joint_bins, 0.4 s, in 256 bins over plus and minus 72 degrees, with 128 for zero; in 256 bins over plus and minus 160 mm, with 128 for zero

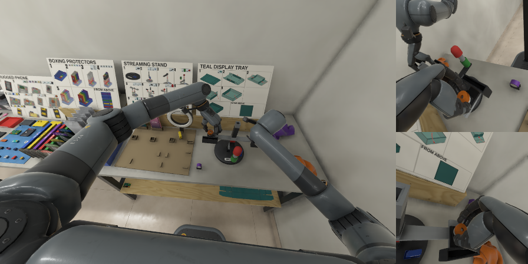R joints 19 41 -31 110 11 -88 69, 580 -259 177, -1 -1 -100, 87 -49 0, 26, tips 15 25 123, 25 67 124, 6 69 125, -14 43 56. L joints 66 30 -62 71 105 -75 -71, 577 -11 177, 0 1 -100, 44 90 1, 26, tips 16 -25 124, 25 -67 125, 6 -69 125, -14 -42 56. Torso joints 757. Head 6 50. Camera 127 8 707, 64 7 -77, 10 -99 0

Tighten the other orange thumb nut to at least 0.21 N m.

124 136 131 132 140 145 107 82 129 126 128 128 130 128 128 130 128 128 127 132 125 138 124 144 122 147 156 83 128 130 128 128 126 128 128 127 127 128 129 131 128 128 128
